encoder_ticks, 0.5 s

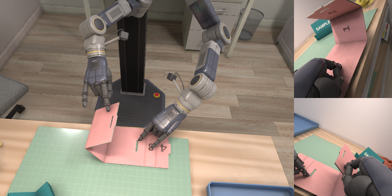R joints -82 61 93 104 -22 -53 -29, 528 4 126, 25 29 -92, 96 0 26, 0, tips 26 81 92, 20 108 123, 5 40 64, -10 38 59, -38 124 85. L joints 48 47 -72 68 80 -54 -43, 571 166 7, 2 -22 -98, -69 70 -17, 0, tips 25 -81 92, 22 -111 122, 5 -41 64, -10 -37 59, -28 -103 103. Torso joints 546. Base. Camera 986 139 675, -65 -2 -76, -8 100 4
1111,2740,3103,3230,1794,1444,1713,0,26,81,92,20,108,123,5,40,64,-10,38,59,-38,124,85,2595,2585,1232,2818,2963,1434,1563,0,25,-81,92,22,-111,122,5,-41,64,-10,-37,59,-28,-103,103,546,0,0,2048

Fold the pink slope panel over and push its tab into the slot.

1069,2721,3116,3107,1746,1571,1778,0,26,82,91,21,106,124,5,40,63,-10,38,59,-38,124,85,2586,2590,1226,2809,2953,1431,1575,0,25,-82,91,21,-106,124,5,-41,64,-10,-38,59,-28,-104,102,545,0,0,2048
